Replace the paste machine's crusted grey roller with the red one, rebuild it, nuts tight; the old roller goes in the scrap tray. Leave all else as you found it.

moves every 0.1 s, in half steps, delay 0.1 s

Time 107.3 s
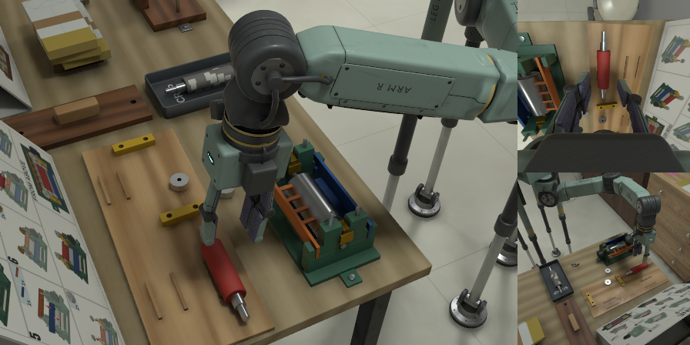C546 R493660379486599494409485460045e586622406

R496526499
hold
hold
hold
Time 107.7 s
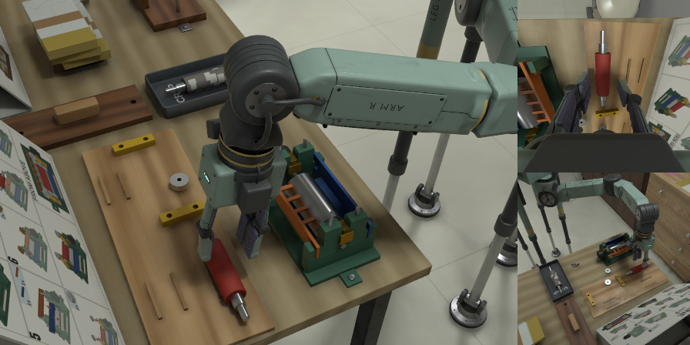C546 R492664379485599494410484460045e587623405

R498512501500500500497
R498524499
R495536497
R495540497
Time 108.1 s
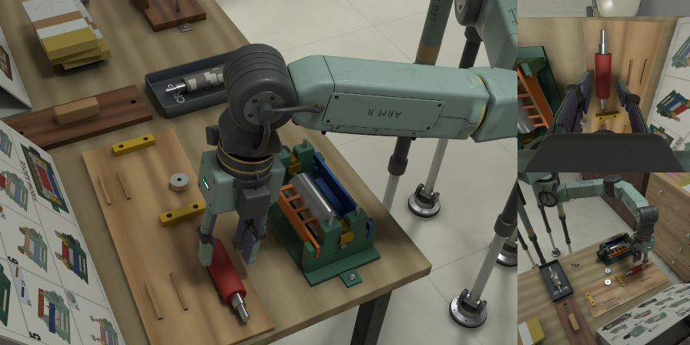C546 R492668379486599494410484460042e587625405

R496536499
R498528499
hold
R500502500
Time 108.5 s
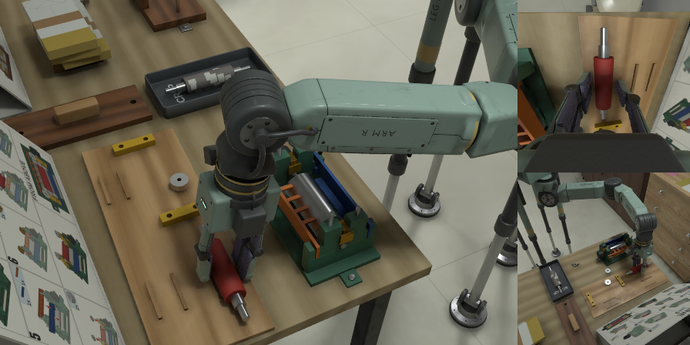C546 R491674379486599494410484460042e587628404

R500500500500500500478
R500500500
hold
hold
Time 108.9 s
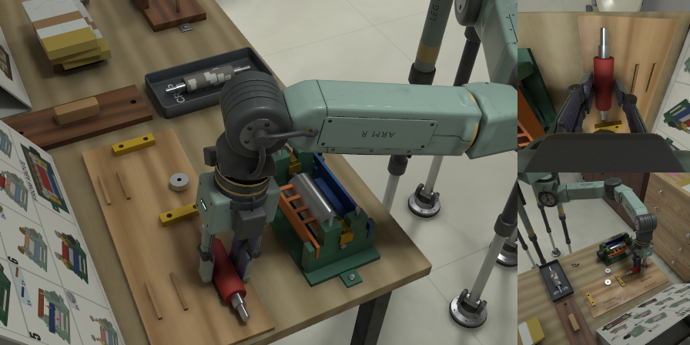C546 R491674379486599494410484460029e587628404

hold
hold
hold
hold
